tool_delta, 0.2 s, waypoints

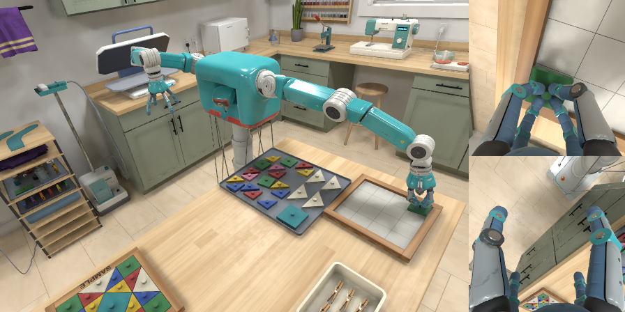R -365 469 1129, 0 100 0, 68 0 -73, 126, tips 0 -73 123, 72 0 123, 0 72 123, -72 0 123. L 578 727 689, 15 97 -20, -96 10 -26, 12, tips 0 13 122, 13 0 123, 0 -13 122, -13 0 122. Base. Camera 766, -5 56 83, 100 10 0

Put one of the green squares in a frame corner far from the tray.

R500500500 L500500504500500500497t500498499i497500499m500501499r501500499 B500500500
